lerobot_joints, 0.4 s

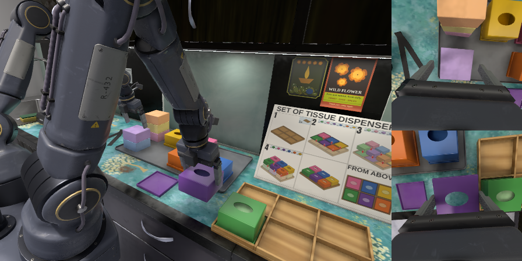R joints 10 9 -1 127 -36 27 16, 392 -285 109, 30 0 -95, 1 -100 0, 100. L joints -20 34 -18 95 -18 39 16, 552 181 129, 29 0 -96, 0 -100 0, 110. Torso joints 525. Base. Camera -81 -565 462, 78 51 -36, 55 -83 3
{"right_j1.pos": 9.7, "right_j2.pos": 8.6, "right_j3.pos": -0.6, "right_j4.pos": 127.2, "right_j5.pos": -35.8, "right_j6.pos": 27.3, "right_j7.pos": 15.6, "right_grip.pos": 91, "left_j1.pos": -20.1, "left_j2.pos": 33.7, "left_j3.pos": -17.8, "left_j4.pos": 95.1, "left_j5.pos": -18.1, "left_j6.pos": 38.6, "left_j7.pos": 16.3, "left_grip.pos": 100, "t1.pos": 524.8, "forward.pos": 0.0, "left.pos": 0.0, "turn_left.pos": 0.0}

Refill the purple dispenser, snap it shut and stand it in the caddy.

{"right_j1.pos": 9.7, "right_j2.pos": 8.6, "right_j3.pos": -0.6, "right_j4.pos": 127.2, "right_j5.pos": -35.8, "right_j6.pos": 27.3, "right_j7.pos": 15.6, "right_grip.pos": 78, "left_j1.pos": -18.3, "left_j2.pos": 36.4, "left_j3.pos": -17.4, "left_j4.pos": 95.4, "left_j5.pos": -18.4, "left_j6.pos": 35.0, "left_j7.pos": 14.9, "left_grip.pos": 100, "t1.pos": 524.8, "forward.pos": 0.1, "left.pos": 0.0, "turn_left.pos": 0.0}
